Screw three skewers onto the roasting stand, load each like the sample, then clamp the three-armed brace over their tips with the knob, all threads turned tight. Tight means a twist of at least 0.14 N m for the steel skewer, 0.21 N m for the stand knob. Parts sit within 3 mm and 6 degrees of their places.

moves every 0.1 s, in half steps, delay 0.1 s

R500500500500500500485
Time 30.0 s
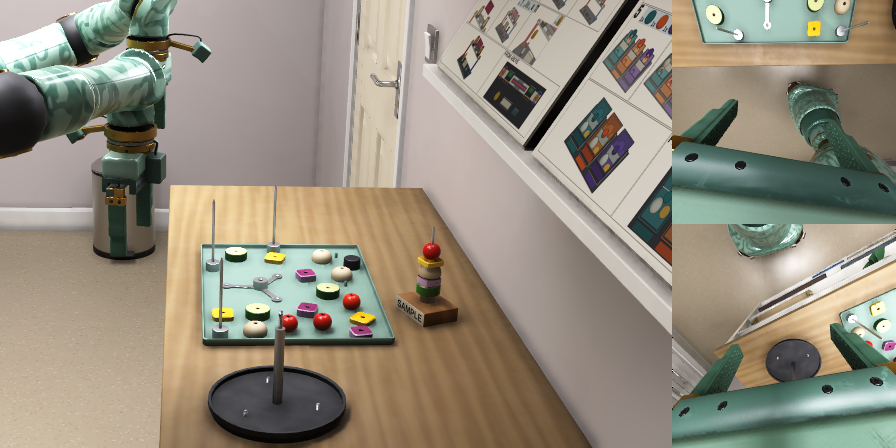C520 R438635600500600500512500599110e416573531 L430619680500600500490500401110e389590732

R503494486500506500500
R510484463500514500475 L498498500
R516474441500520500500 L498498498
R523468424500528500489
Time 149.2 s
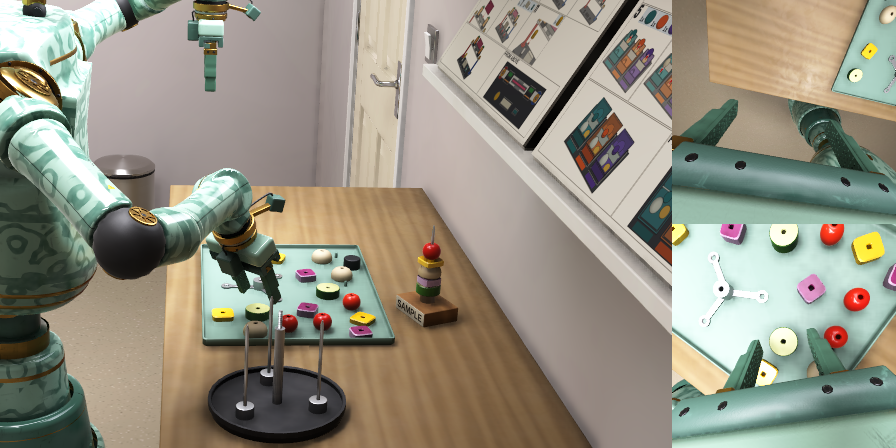C520 R478682664527589537580500441056e441626576 L443619783500600500513500401110e391590824

hold
hold
R498512504
R496526506
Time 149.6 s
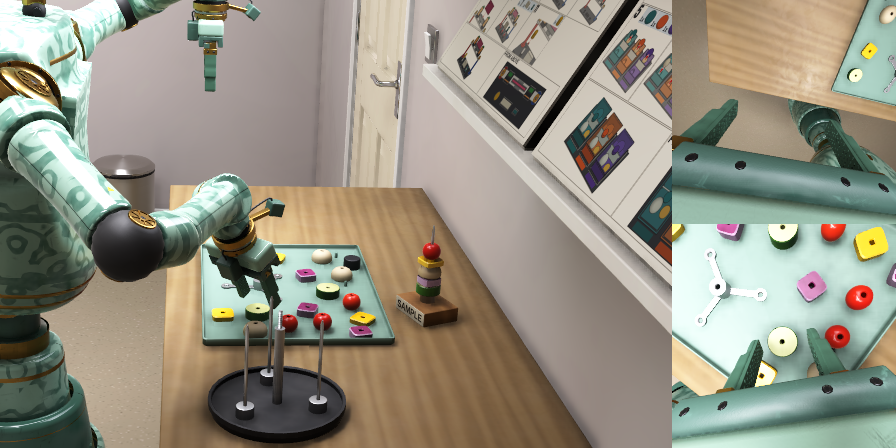C520 R478683664527589537580500441056e441627576 L443619783500600500513500401110e391590824

R498528504
R498524500
R498514500
hold
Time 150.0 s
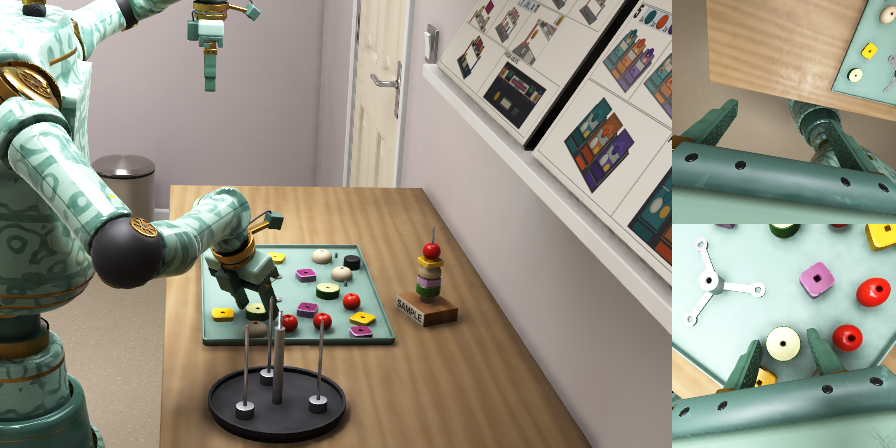C520 R478689665527589537581500441056e440630577 L443619783500600500513500401110e391590824

hold
hold
R500504498
R500508498500500498500
R498508500
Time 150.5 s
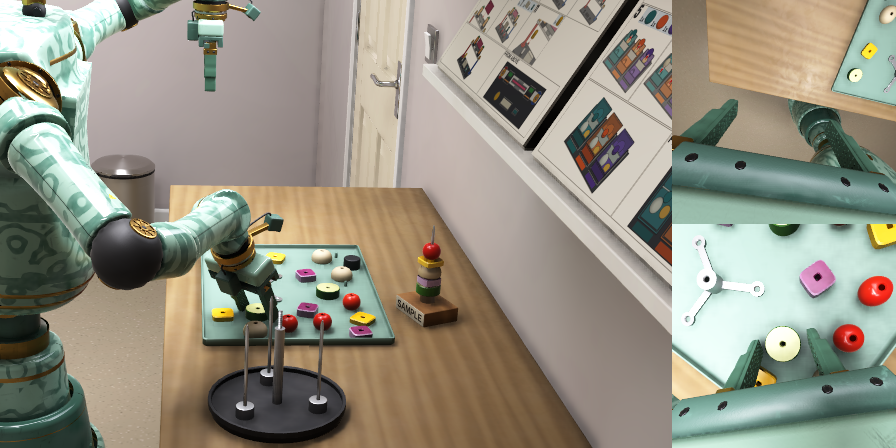C520 R478690665527589537581500441056e440630577 L443619783500600500513500401110e391590824

R500500500
R500500500
hold
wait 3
R498496502498500500500
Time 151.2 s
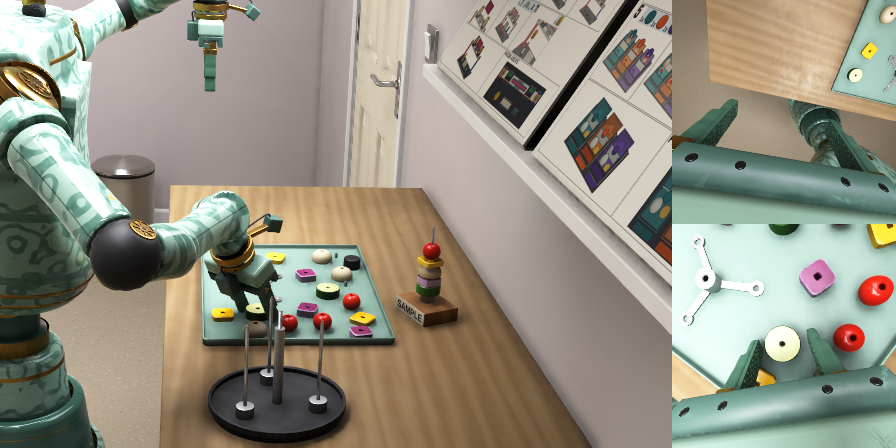C520 R478690665527589537581500441056e440630577 L443619783500600500513500401110e391590824

R498494502498500502478
hold
hold
hold
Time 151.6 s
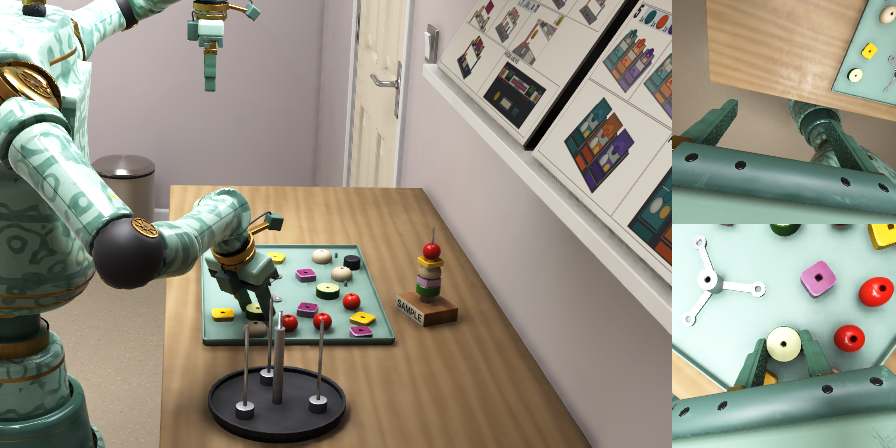C520 R478689665527589536581500441040e440630577 L443619783500600500513500401110e391590824

R498498500
hold
R500500500500500500490
R500500498
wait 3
